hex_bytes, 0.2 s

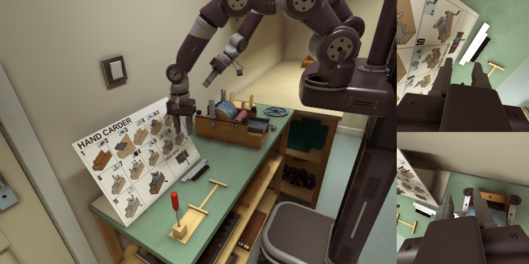R 17 309 1016, -66 75 -6, 13 19 97, 36. L -83 402 745, 0 100 1, 96 1 -29, 36. Base. Camera 581, -3 48 87, 100 7 0

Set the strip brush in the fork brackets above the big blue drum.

96B5DD8ADAFB91F7539D15A285387B8017FBA669CC800800800
